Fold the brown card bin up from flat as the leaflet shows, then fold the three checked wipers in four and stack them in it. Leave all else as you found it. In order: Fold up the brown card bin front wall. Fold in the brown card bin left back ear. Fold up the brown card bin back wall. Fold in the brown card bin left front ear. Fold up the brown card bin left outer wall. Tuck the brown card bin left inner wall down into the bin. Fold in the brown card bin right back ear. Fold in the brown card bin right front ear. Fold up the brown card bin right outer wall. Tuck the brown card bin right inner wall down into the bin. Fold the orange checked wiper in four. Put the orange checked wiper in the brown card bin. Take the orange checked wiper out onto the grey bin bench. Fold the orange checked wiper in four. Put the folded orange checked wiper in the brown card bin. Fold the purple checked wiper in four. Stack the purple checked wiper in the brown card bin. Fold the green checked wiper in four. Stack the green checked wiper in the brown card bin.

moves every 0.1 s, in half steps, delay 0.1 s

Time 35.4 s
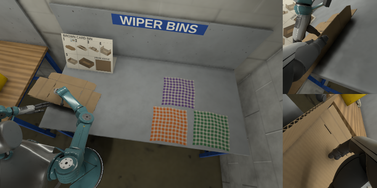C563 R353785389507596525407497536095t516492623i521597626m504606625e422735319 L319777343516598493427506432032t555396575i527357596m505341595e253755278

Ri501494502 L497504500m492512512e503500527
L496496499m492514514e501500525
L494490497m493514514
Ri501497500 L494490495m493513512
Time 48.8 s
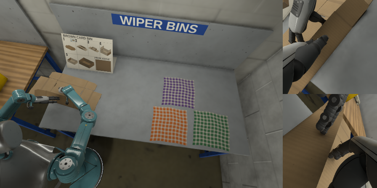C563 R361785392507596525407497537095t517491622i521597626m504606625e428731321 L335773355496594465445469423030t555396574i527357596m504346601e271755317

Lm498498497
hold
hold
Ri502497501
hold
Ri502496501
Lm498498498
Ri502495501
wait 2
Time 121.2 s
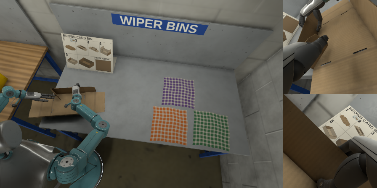C563 R382782399490588547482452586029t516525623i521568625m504571625e447743308 L319780370506599488409500458027t555396574i527360601m505349605e257748309

Lm500496492
hold
Lm499498494
Lm499497494
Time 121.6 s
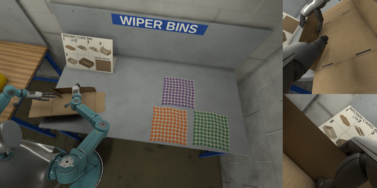C563 R382782399490588547482452586029t516525623i521568625m504571625e447743308 L320780371506599488409500458029t555396574i527359601m505346599e258749310

Lm499499498
hold
Lm499500501
Li500501500m499500502
L491500495i500497496
L481498485m499501502
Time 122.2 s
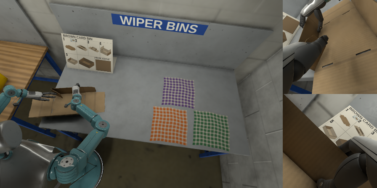C563 R382782399490588547482452586029t516525623i521568625m504571625e447743308 L319780371506599488409500458028t555396574i526361602m505345598e257749310

L466496480m499501502
L456494480
L450492487m499501502
L447490490
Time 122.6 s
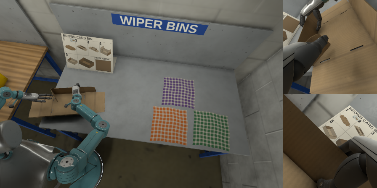C563 R382782399490588547482452586029t516525623i521568625m504571625e447743308 L311779367506599488409501458029t555396574i526359601m504346600e250745304

L452484481i500501500m500501501
L459476465i500497496e470478465
L463470448499500501500e468478449
L465468434e470478438
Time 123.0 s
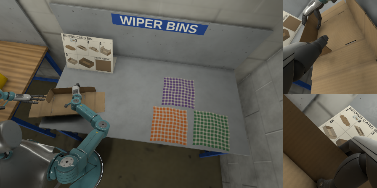C563 R382782399490588547482452586029t516525623i521568625m504571625e447743308 L301774361506599488409501458027t555396574i526361602m504347602e243740295

L471472428
L478482426497498500500
L487490421496496499500i500501500
L494496417496494499500i501497496
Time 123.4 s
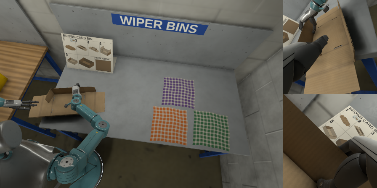C563 R382782399490588547482452586029t516525623i521568625m504571625e447743308 L296769345506599488410500457028t555396574i526359600m504347602e241740279

L501498415496494499500
L506498419496494499500
L508500432496496499500
L508506443496496499500i500501500
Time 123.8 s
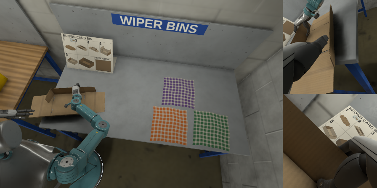C563 R382782399490588547482452586029t516525623i521568625m504571625e447743308 L296768326508599486412500452028t555396574i527359600m504347602e245743260

L508520456i500497496
L507536468i500497496
L512542481
L515542492
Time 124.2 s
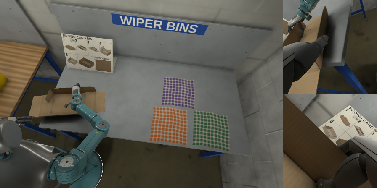C563 R382782399490588547482452586029t516525623i521568625m504571625e447743308 L298773317509598485413500451028t555396574i526360601m504347602e251745250

L515536508
L512530519
L506514527
L497500533
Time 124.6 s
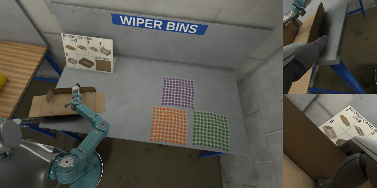C563 R382782399490588547482452586029t516525623i521568625m504571625e447743308 L301781319509598484413500451028t555396574i526360601m504347602e251747253

L496494537
L498494538m500499500e492508541
L501494538e492508541
Rt499496500i500497499 L503494538m499499500e492504541
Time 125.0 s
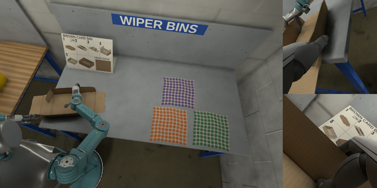C563 R382782399490588547482452586029t516525623i521568625m504571625e447743308 L300779327509598484413500451028t555396574i526359601m505347603e249748262

L506494538e492504541
L509494535e494502540
R503514497 L513496533m499501501e496502540
L519496533m498501501e499502540
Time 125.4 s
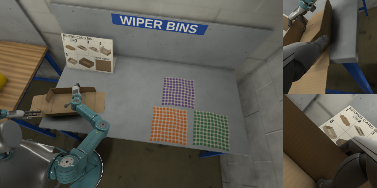C563 R382783399490588547482452586029t516525623i521567624m504571625e447743308 L301778334508598484412500452028t555396574i526359601m505347604e247748271

R503516500 L521498530500500500500e501504538
L521500527500502500500m498499499
L522504523500504500500m499499498
L524506521500506500500m499498497
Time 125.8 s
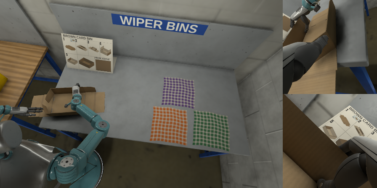C563 R382783399490588547482452586029t516525623i521567624m504571625e447743308 L306778340508598484412500453027t555396574i526359601m504349605e248749279

L526506518500506500500i500501500
L528506517500506500500i500497496m500496494
L529504516500508500500m500496494
L529502516500510500500
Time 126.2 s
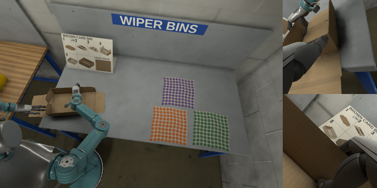C563 R382783399490588547482452586029t516525623i521567624m504571625e447743308 L312779344507598484410499457027t555396574i526361602m503347602e249750287

L530502511501510499500
L532502507501510499500i501496495m501501502
L531502501500508500500i501496494m501502504
L528504496500506500500
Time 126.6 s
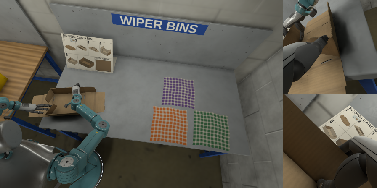C563 R382783399490588547482452586029t516525623i521567624m504571625e447743308 L318779346506598484407500464029t555396574i526359601m504345599e252752293

L524504492500506500500i502496494
L517504493i502497494
L508502497i502497494
Li501497494
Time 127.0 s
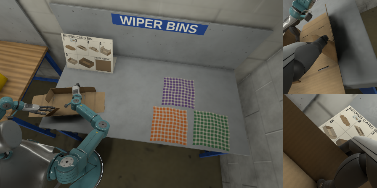C563 R382783399490588547482452586029t516525623i521567624m504571625e447743308 L322780344506598483406500467029t555396574i527358599m504346602e254753294

Li501497494
L501502501i501498494
Li501497493
Li501499496
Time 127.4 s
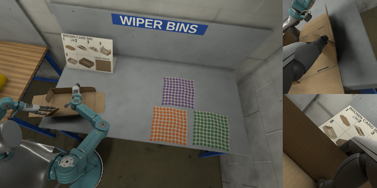C563 R382783399490588547482452586029t516525623i521567624m504571625e447743308 L323780344506598483406500467030t555396574i527356596m504346602e254753294

L499500501i501500497
L492498506i501499497
L482498511
L470498513500502500500i500499499
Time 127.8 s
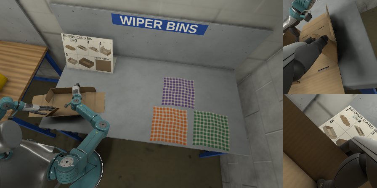C563 R382783399490588547482452586029t516525623i521567624m504571625e447743308 L321780345506598483406500467031t555396574i528355591m504346602e253752294

L461498513i500500501
L455498508e485488487
L455500502i500501503
L453500498i499502504
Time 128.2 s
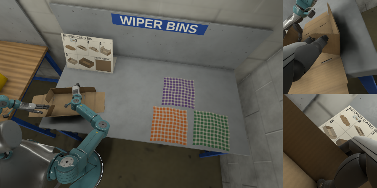C563 R382783399490588547482452586029t516525623i521567624m504571625e447743308 L313779347506598483405500468031t555396574i527355591m504346602e249749291

L450500501501500501500i499502504
L442502510503502503500i499502504
L437504519503504503500i500502504
L430506523504502501500i500501502
